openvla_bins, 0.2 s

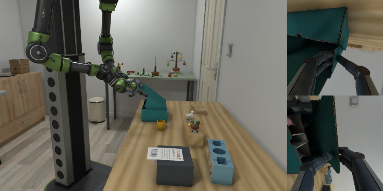R -17 -48 1179, 99 9 -6, 7 -97 -25, 0, tips 0 -11 143, 12 4 146, -12 5 145. L 37 -7 1324, 81 49 -33, 42 -8 91, 4, tips 0 11 144, 12 -9 147, -12 -10 146. Base. Camera 423, 1 -97 -24

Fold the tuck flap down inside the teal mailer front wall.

128 128 128 128 128 128 0 128 128 128 128 128 128 128 128 128 126 127 128 128 128 128 24 128 131 128 128 124 128 128 126 128 128 128 128
